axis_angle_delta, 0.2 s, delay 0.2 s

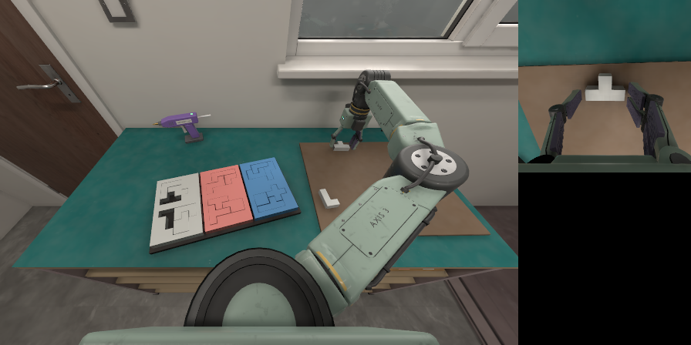R 787 -348 40, 0 0 -100, -2 -100 0, 75. Base. Head 0 50. Camera 233 0 517, 64 0 -77, 0 -100 0

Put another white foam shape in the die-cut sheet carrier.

position: 0.0 -0.1 -0.3; rotation: -0.33 -0.82 -0.47 0.1; gripper: 4.9
head: 0.1 -0.1
